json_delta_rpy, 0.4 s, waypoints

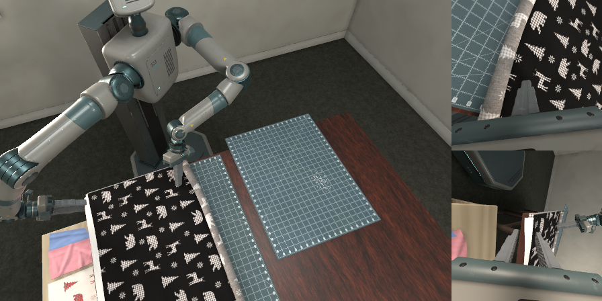R 19 -618 5, 62 61 -50, 36 35 87, 42. L 351 -353 21, 12 -44 -89, -20 -89 42, 0. Camera 822 -802 1177, -25 50 -83, 91 42 -2

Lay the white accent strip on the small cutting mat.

{"right": {"position": {"x": 0.4, "y": -0.5, "z": 0.0}, "rotation": {"roll": 0.1, "pitch": 0.0, "yaw": 0.0}, "grip": 0.00}, "left": {"position": {"x": 0.2, "y": 0.4, "z": -4.9}, "rotation": {"roll": 0.3, "pitch": 0.0, "yaw": 0.0}}}
